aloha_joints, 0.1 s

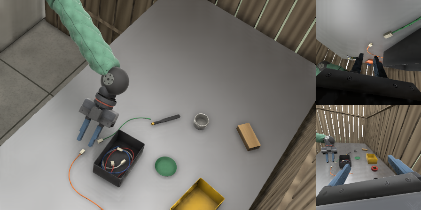R joints 23 -1 -5 86 80 -71 92, 862 20 244, 28 96 -7, 91 -24 33, 110. L joints 5 51 -20 99 96 -64 -74, 641 362 57, 12 -75 -66, 99 16 0, 30. Torso joints 916. Camera 1108 -235 1405, -23 52 -82, 79 59 16
[0.082, 0.894, -0.358, 1.730, 1.677, -1.124, -1.296, 0.27, 0.403, -0.018, -0.090, 1.509, 1.392, -1.240, 1.611, 1.00, 0.916]

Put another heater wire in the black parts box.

[0.093, 0.890, -0.375, 1.728, 1.647, -1.121, -1.280, 0.27, 0.404, -0.018, -0.090, 1.507, 1.392, -1.240, 1.610, 1.00, 0.916]
